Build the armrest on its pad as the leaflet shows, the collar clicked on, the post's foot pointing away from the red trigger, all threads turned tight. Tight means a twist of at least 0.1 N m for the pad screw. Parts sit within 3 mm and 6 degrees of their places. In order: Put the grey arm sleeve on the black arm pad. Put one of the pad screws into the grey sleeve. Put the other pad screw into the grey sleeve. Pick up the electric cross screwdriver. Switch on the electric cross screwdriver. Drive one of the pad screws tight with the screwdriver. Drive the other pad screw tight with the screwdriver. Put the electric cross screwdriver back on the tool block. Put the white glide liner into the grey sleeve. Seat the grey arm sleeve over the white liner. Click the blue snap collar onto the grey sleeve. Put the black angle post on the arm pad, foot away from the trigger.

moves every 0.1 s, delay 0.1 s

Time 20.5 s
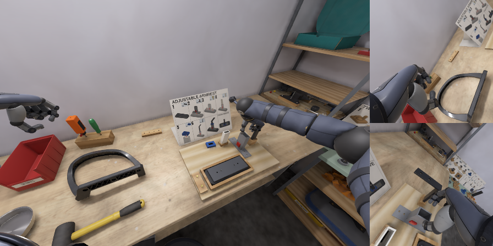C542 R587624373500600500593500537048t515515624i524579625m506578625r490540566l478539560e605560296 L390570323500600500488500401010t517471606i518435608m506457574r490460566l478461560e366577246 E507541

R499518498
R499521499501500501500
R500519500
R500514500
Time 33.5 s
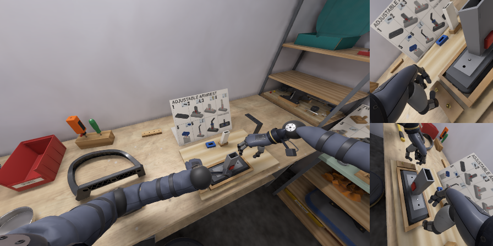C542 R580635343500600500406500535050t515512625i523584627m505569621r490540566l479539560e631565267 L515652324500600500509500400010t517471606i518435608m506457574r490460566l478461560e441627286 E507541

Rt500480498i494517497m501482460
Rm501494478
Ri497503499m501497492
Rm500499495
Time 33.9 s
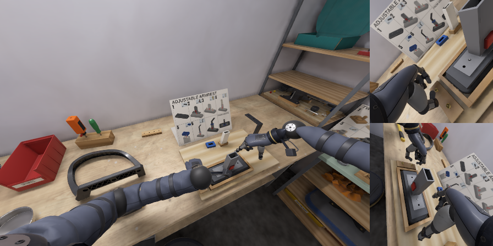C542 R580635343500600500406500535071t515489623i516605624m506544579r490540566l479539560e631565267 L515652324500600500509500400010t517471606i518435608m506457574r490460566l478461560e441627286 E507541

hold
L500501500
L500504499
L499508499
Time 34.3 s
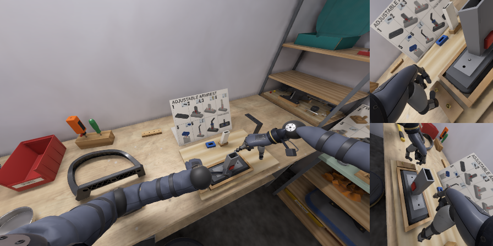C542 R580635343500600500406500535071t515488623i515605624m506543575r490540566l479539560e631565267 L515652324500600500509500400010t517471606i518435608m506457574r490460566l478461560e441627286 E507541

L499512499
L500513499501501500500
L500511499
L500508499500500500500
